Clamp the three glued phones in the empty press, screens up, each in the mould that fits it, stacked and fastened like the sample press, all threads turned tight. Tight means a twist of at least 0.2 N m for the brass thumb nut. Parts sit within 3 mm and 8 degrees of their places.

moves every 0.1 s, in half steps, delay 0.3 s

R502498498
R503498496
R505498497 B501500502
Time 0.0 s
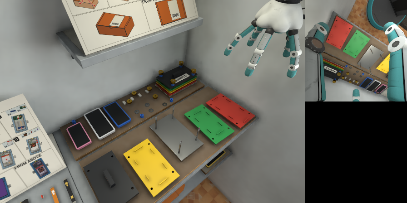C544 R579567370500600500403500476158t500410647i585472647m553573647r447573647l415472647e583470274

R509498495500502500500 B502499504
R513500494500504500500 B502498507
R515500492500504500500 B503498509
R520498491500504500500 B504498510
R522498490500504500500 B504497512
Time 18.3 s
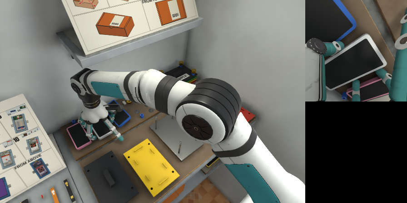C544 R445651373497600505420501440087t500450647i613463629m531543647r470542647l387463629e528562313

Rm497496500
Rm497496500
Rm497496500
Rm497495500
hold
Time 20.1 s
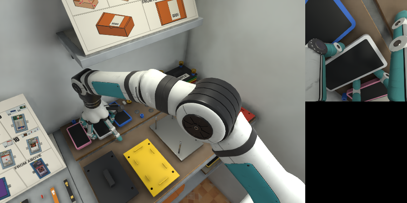C544 R445652373497600505420500440078t500452646i601467640m527538646r474538646l399467639e529562314

R560468478512500503500
R566466480510500504500
R564466488508500502500
R552472492506500501500
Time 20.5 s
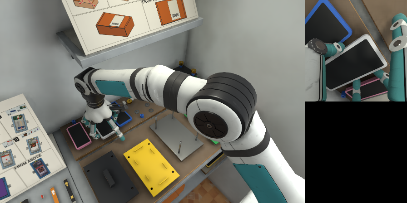C544 R451647370496600508420502440078t500452646i598468641m527538646r474538646l401468641e533557311

R544476494
R554468493503500499500
R570452494
R577436498m493485496r506485496
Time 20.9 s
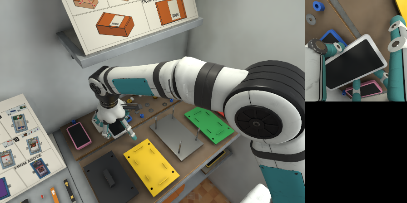C544 R463642368494599514420503440078t500452646i596469642m527538646r474538646l403468642e545546303

R575432504498500499500
R561446507498500496500
R547462508
R541472509
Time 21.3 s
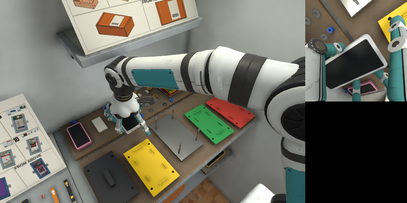C544 R479629367494599515420504440078t500451646i596469642m527538646r474538646l403468642e559539296

R551476513498500499500
R573480519497502498500
R593486524497500498500
R605490527
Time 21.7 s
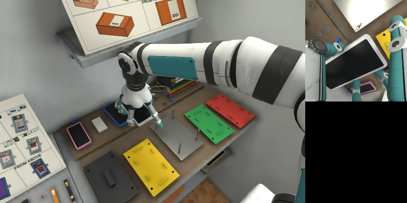C544 R488623369495599514420504440078t500451646i596469642m527538646r474538646l403468642e563537294

R608496527498500499500
R609498525m494484496
R610500523498500499500
R610500521
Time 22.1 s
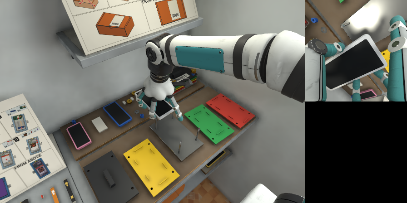C544 R511621375496599511420503440078t500451646i596469642m527538646r474538646l403468642e573535289

R610504521
R608510522499500497500
R607516521
R605524520499502497500
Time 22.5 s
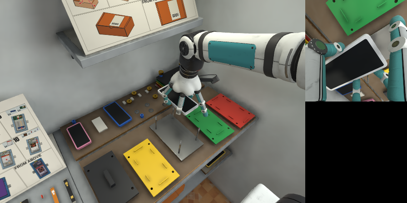C544 R531622379496599510420503439078t500451646i596469642m527537646r474538646l403468642e577534286

R604530517r505484496
R604532517500500496500
R604532517
R604534517500500496500
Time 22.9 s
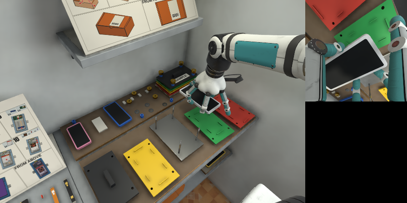C544 R554626384497600509420503440078t500451646i596469642m527537646r474538646l403468642e580533284

R601534515
R590530513
R575524511500500496500
R554520508
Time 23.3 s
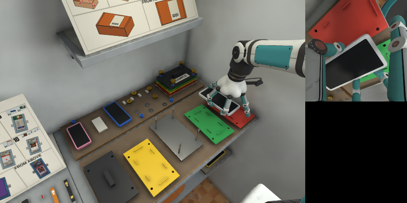C544 R577634388499600509420504440078t500451646i596469642m527537646r473537646l403468642e582534287

R535518505
R521522501
R509528501
R503518499
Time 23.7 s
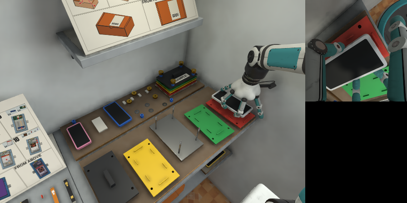C544 R591640390500600508421505440078t500451646i596469642m527537646r473537646l403468642e584535292

hold
R501498498
Rm495484497
hold
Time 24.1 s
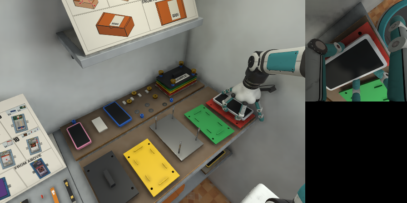C544 R593644390501600509421506440078t500451646i596469642m527537646r473537646l403468642e584535295

hold
R499498497
R497498498
hold
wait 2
